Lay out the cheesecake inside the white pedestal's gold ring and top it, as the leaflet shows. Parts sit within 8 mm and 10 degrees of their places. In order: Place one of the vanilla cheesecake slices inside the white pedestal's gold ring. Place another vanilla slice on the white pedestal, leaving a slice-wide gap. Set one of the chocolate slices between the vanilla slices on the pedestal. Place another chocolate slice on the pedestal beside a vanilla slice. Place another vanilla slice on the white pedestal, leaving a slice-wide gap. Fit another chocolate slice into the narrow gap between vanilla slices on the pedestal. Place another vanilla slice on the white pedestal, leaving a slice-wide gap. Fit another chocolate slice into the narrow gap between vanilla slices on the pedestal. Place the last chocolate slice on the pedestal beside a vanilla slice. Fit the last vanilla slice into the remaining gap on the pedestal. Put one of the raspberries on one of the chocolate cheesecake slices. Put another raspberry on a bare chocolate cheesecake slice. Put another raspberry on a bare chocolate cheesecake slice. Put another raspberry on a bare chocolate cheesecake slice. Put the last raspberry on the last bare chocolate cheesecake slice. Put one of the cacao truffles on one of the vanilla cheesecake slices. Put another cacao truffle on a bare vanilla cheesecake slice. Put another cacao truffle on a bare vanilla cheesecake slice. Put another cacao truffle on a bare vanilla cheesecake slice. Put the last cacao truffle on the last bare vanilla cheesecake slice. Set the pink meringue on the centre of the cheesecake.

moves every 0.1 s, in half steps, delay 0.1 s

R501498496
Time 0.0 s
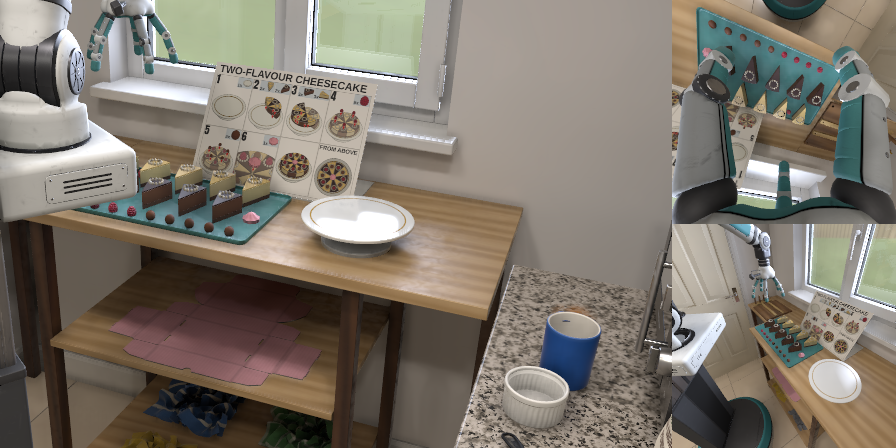C524 R398598667500600500439500579158t500410647i585472647m553573647r447573647l415472647e396492574

B504499500
B513498500
B525496500
B535494500
B542493501
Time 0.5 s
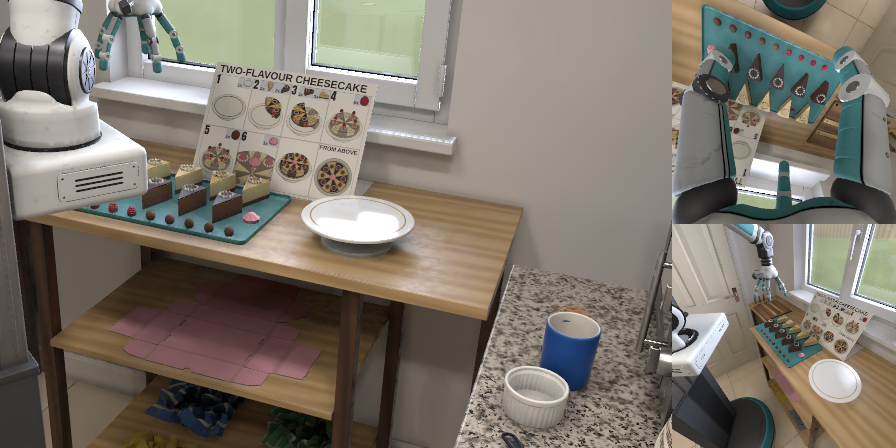C524 R404598670501600500439500579158t500410647i585472647m553573647r447573647l415472647e400492577

B544492501
B542492500
B536494500
B526496500
B514498500
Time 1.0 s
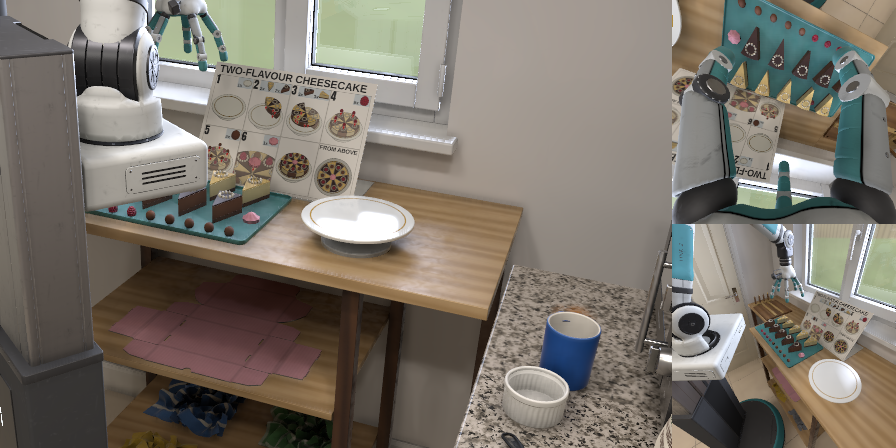C524 R425598682500600500439500579158t500410647i585472647m553573647r447573647l415472647e422492588

hold
hold
hold
hold
R504502499
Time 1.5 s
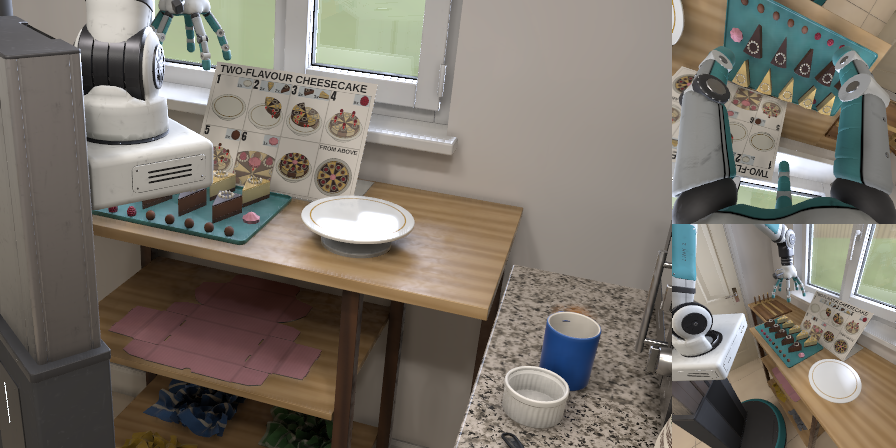C524 R425598681500600500439500579158t500410647i585472647m553573647r447573647l415472647e423492589

R504512501500494500500t500504500i496501500m498497500r502497500l504501500
R506524503500488500500t500507500i493502500m496494500r504494500l507502500
R509530505500486500500t500510500i491503500m494492500r506492500l509503500
R509530505500486500500t500510500i490503500m494492500r506492500l510503500
R509530505502486500500t500509500i490503500m494492500r506492500l510503500
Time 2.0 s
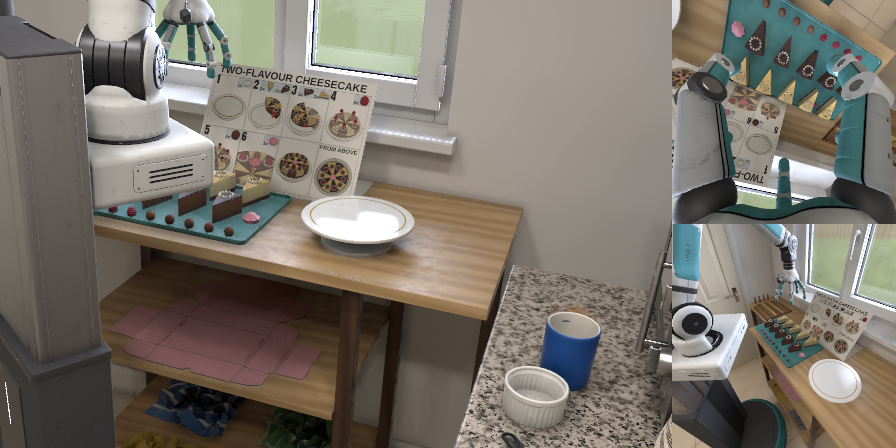C524 R427603683500600500432500574146t500419647i577475647m548565647r452565647l423475647e423494592

R510530503502486500500t500506500i490504500m494491500r506491500l510504500
R510530503500486500500t500505500i490504500m494491500r506491500l510504500
R510530503500486500500t500505500i490504500m494491500r506491500l510504500
R509532505500486500500t500507500i490503500m493491500r507491500l510503500
R508530503500486500500t500507500i489503500m493491500r507491500l511503500
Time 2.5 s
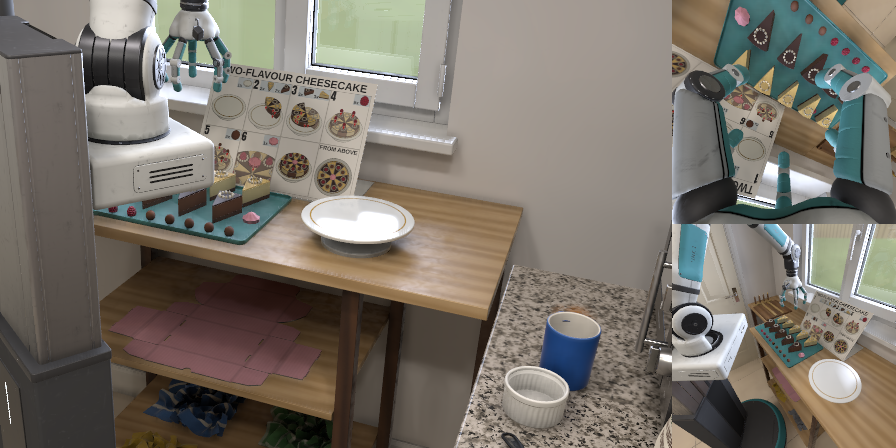C524 R429612685500600500423500564118t500430647i562480647m539553647r461553647l438480647e424496597

R507530505500486500500t500508500i489503500m493491500r507491500l511503500
R509530505502486500500t500508500i489503500m493491500r507491500l511503500
R510532503502486500500t500509500i489504500m493491500r507491500l511504500
R508530503500486500500t500509500i489504500m493491500r507491500l511504500
R508530503500486500500t500509500i489504500m493490500r507490500l511504500
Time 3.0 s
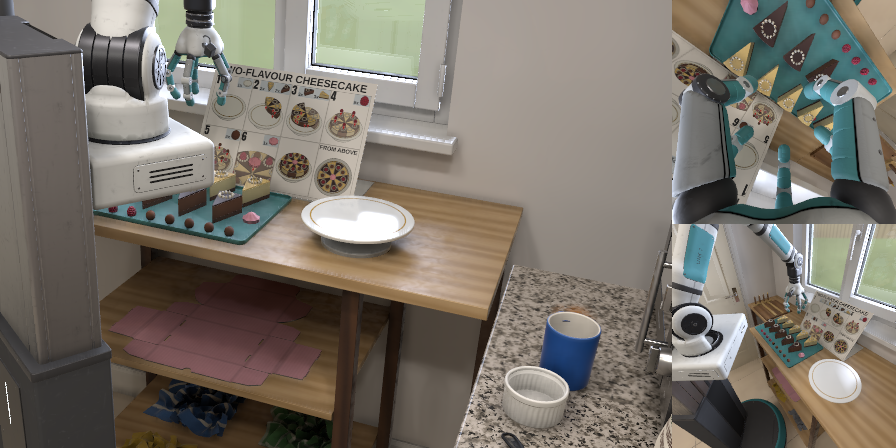C524 R432622687500600499415500552084t500444647i545486647m528538647r472538647l455486647e426500604

R509530505502486498500t500510500i494502500m497495500r503495500l506502500
R509530505502486498500t500510500i495502500m497495500r503495500l505502500
R510530503500486500500t500511500
R510530503500486500500t500503499i495501499m497496499r503496499l505501499
R509530505500486500500t500509497i486504495m492489495r508489495l514504495
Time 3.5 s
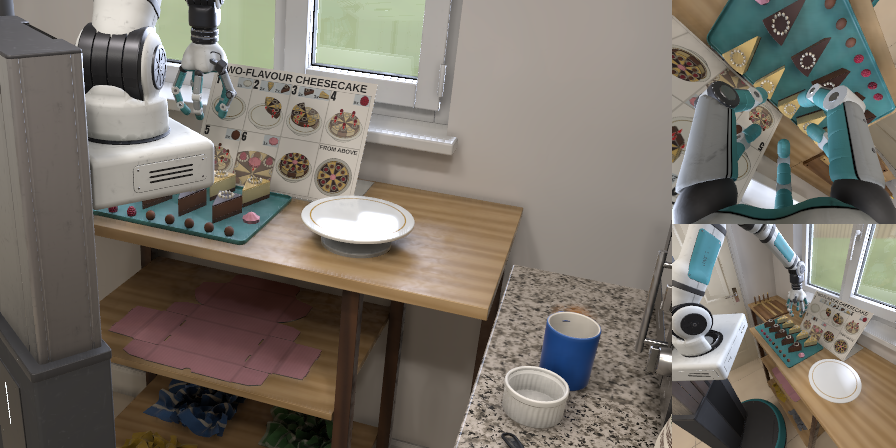C524 R434630689500600500409500542064t500458647i537488647m523531647r477531647l463488647e427504608

R507530505500486500500t500503500i500500499m500500499r500500499l500500499
R507530505502486500500t500503499i498501499m499498499r501498499l502501499
R508530503502486500500t500500501i507498502m504506502r496506502l493498502
R508530503500488500500
R509530505500488500500
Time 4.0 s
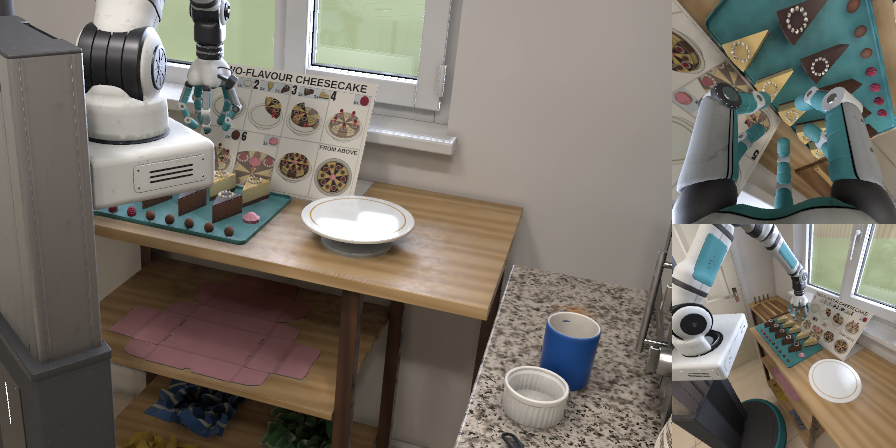C524 R436638691500600500404500530057t500462646i533489646m521529646r479529646l467489646e428508613

R509530505500486500500r499501501
R510530503500486500500
R508530503502486500500
R507530505502486500500
R508530503500488500500
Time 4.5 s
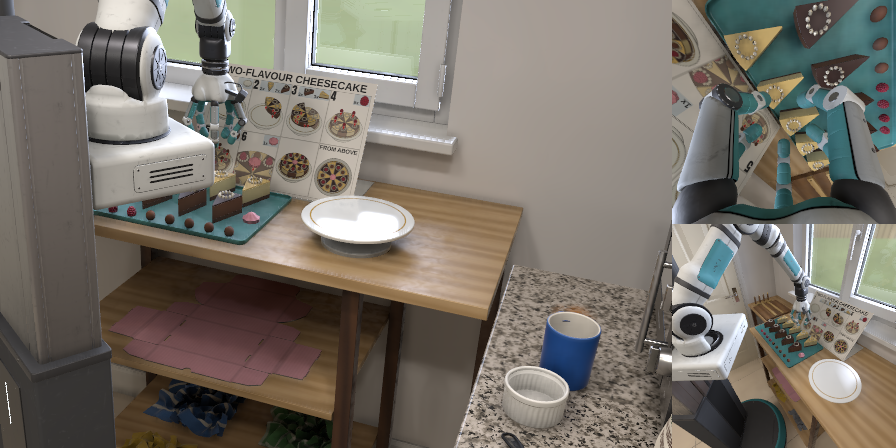C524 R439648693499600500401500516060t500462646i536488646m522531646r478531647l464488646e430515620

R508530503500488498500
R508530503502486498500
R507530505502488500500
R508530503500488500500
R508530503500488500500
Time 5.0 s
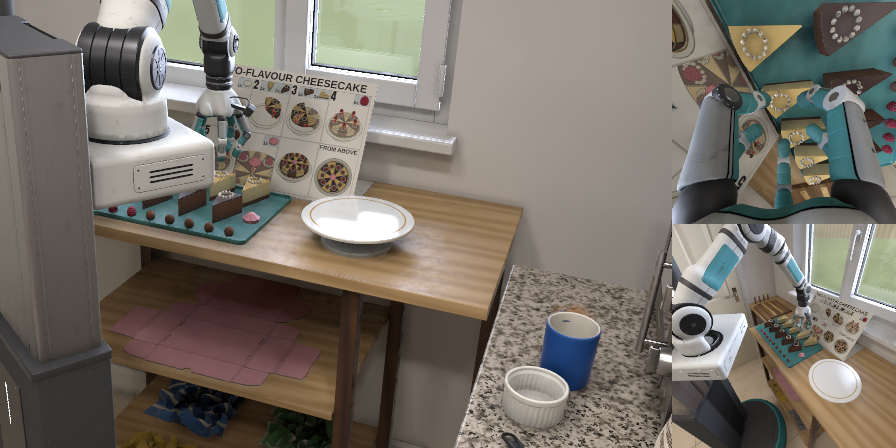C524 R441656695500600500400500506060t500462646i536488646m522531646r478531647l464488646e431519624

R506530503500490500500
R506526503502492500500
R504522501502494500500
hold
R501502496
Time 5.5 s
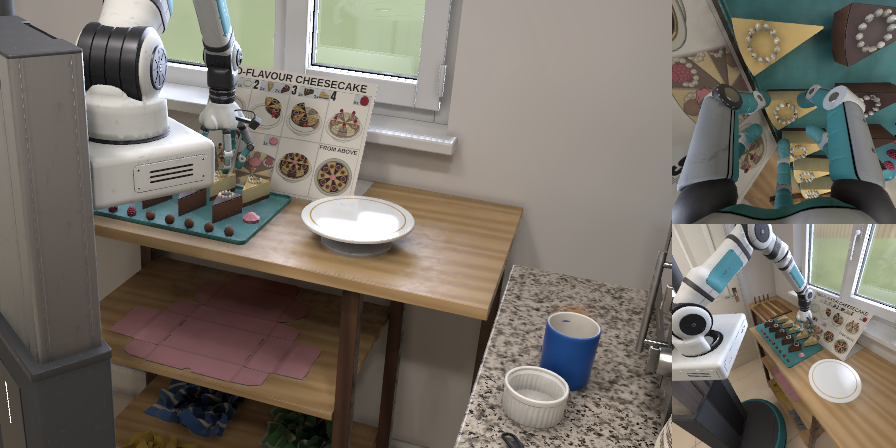C524 R442663696500600500400500498060t500462646i536488646m522531646r478531647l464488646e433525627

hold
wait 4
R499496496
R499494496
hold
hold
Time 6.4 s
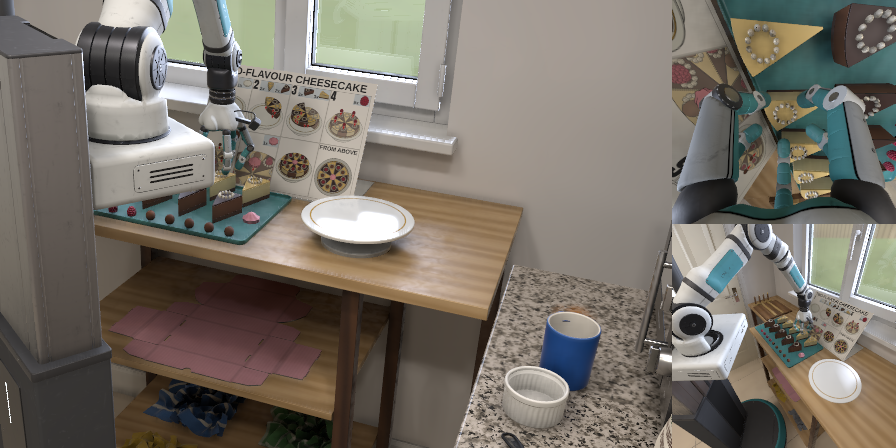C524 R442663696500600500400500498060t500462646i536488646m522531646r478531647l464488646e433525627

hold
R496522498500498500500
R494542499
R494542499
R498526500
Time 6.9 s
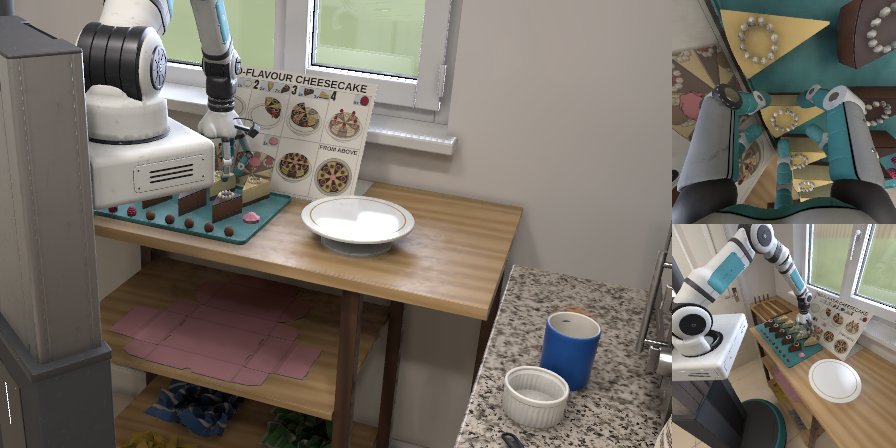C524 R442669696500600500400500497060t500462646i536488646m522531646r478531647l464488646e433528629

R499512496
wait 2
R500496498
Rt500501500i499500500m500499500r501498499l501500500
Rt500505500i496501500m498497500r503496499l504501500
Rt500508500i493502500m495494500r505493500l507502500
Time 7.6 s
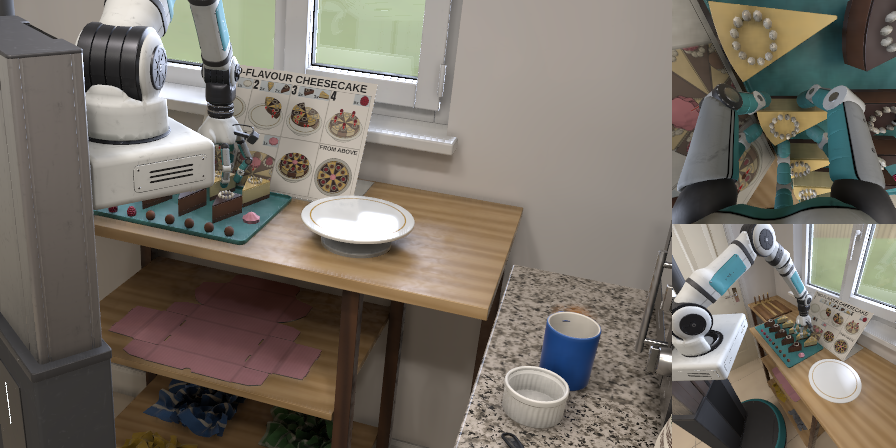C524 R442672696500600500400500497059t500462646i536488646m522531646r478530646l464488646e433530631

Ri491503500m494492500r503497500l509503500
Rt500499500i499500500m497497500r500501500l504501500
Rt500502499i498501499m500499499r502498499l501500499
Rt500504498i496502498m498497498r504494498l504501498
Ri495502498r503495498
hold
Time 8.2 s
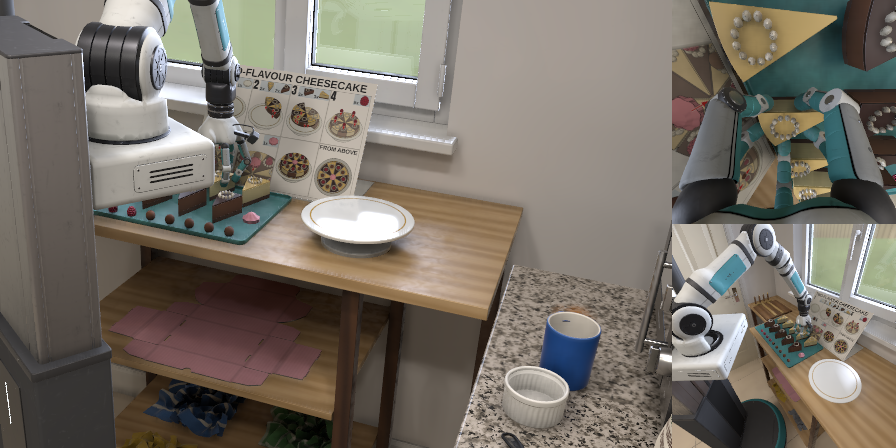C524 R442672696500600500400500497048t500468646i531490646m519526646r481526646l469490646e433530631

Rr502497499
Rm498497499
R500494498
R500478498
R502456496t500502500
R516426488500504500500
R535408476500510500500r502497499
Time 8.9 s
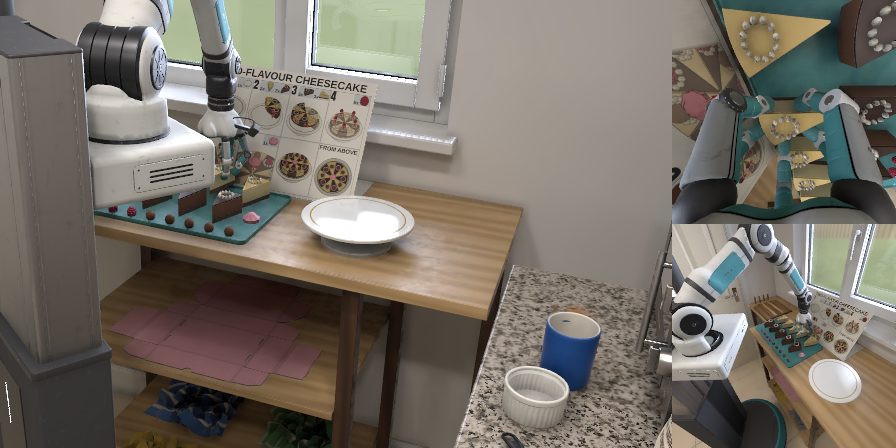C524 R442666696500600500400500497047t500468646i531490646m519526646r482526646l469490646e433528629

R563414462500518500500
R585436448498526500500m498497499
R600462442498530500500l504502499
R606478441500530500500
R609488439500532500500
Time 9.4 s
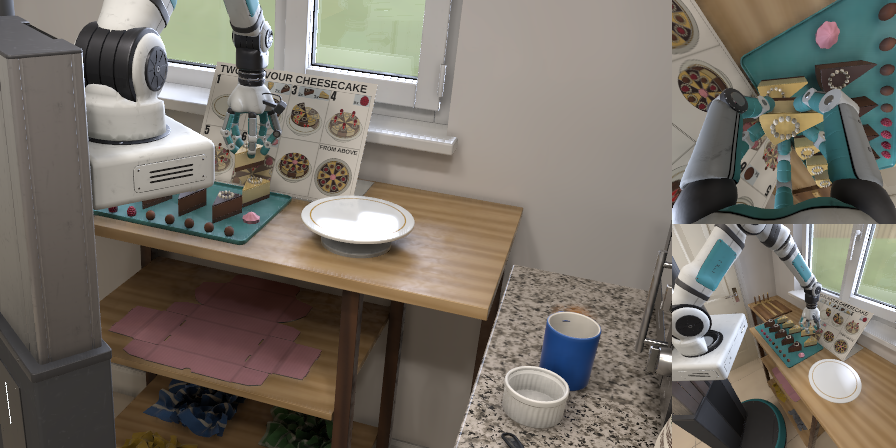C524 R463649684500600500402500518047t500469646i531490646m518526646r482525646l470490646e440514617

R607492437498532498500
R607494437498532498500r502498499
R607494437500532500500
R609496437500532500500
R609496437500532498500
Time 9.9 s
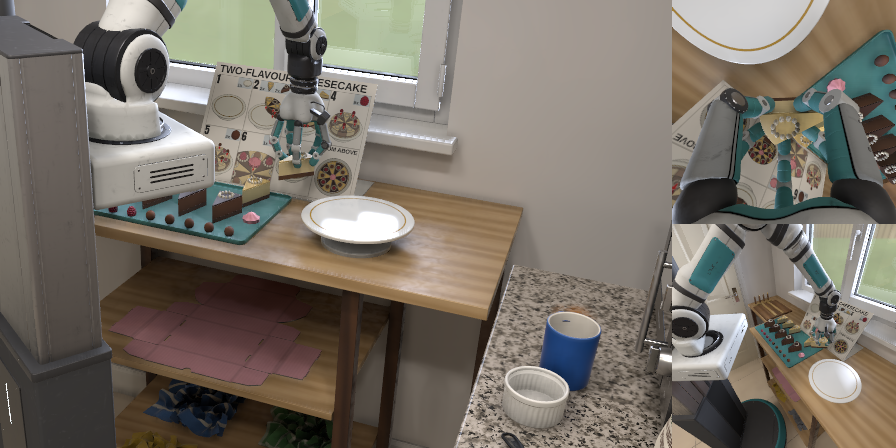C524 R492648669499600500411499546046t500469646i531490646m518526646r482525646l470490646e454511609

R609494437498532498500
R609494437500532498500
R607496437500532500500
R607498437500532500500
R602502440498530498500
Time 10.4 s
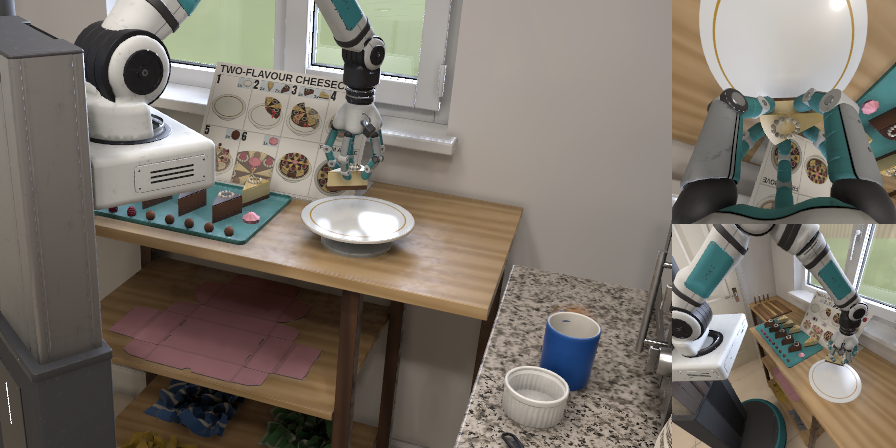C524 R521647652499600500429499570046t500469646i531490646m518526646r482525646l470490646e467514601

R592506445498528498500
R563512462500520500500l504501498
R533512478500510500500
R511506491
hold
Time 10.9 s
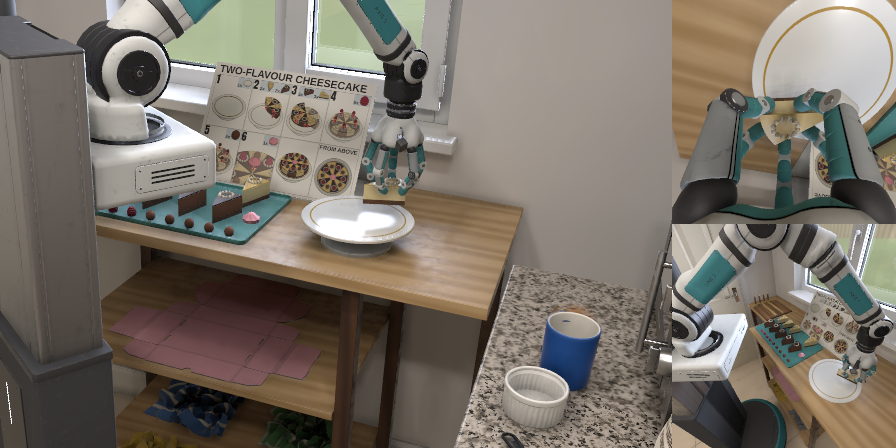C524 R539650643499600500443500582046t500469646i531490646m518526646r482525646l470490646e478520597

R498498498500500498500
hold
R500498498
Rt500502499
hold
hold
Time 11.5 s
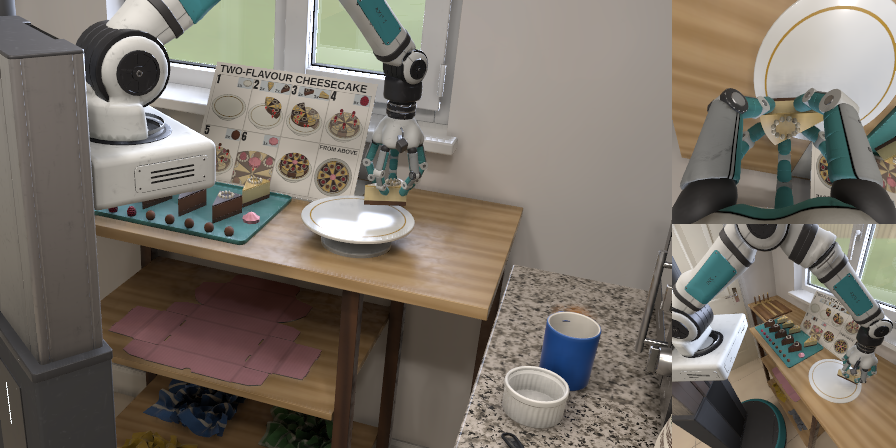C524 R539650643500600500443500582046t500469646i531490646m518526646r482525646l470490646e478520597

R496516501
R494534503502502500500
R496534501r501497499
R498522500l503501499
R498510498
